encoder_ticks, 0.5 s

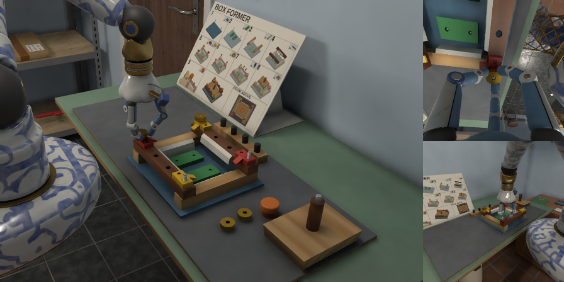R joints -83 55 -85 135 66 64 157, 363 89 98, -1 1 -100, -93 37 1, 22, tips 0 -18 146, 17 6 146, -16 13 146. Torso joints 581. Base. Camera 1 -744 609, 48 71 -51, 84 -54 3
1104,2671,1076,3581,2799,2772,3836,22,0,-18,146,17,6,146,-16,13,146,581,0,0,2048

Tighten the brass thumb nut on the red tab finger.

1103,2698,1061,3580,2811,2803,3965,6,1,-3,138,-7,3,134,0,-3,135,580,0,0,2048
